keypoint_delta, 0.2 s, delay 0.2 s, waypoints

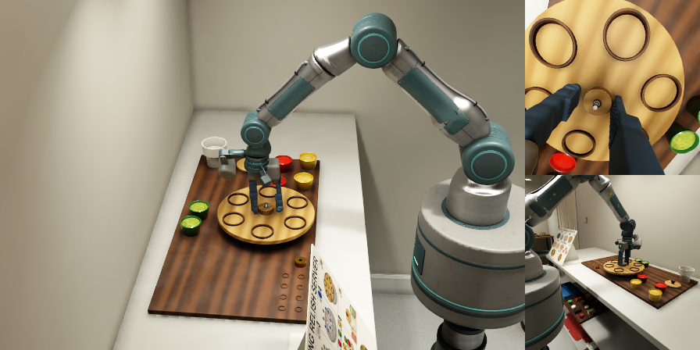R -18 1093 1580, 0 100 0, -100 0 -3, 50. Base. Camera 2026, 0 53 85, 100 0 0

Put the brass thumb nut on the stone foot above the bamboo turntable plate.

R500481499501501502501501501 B500500500
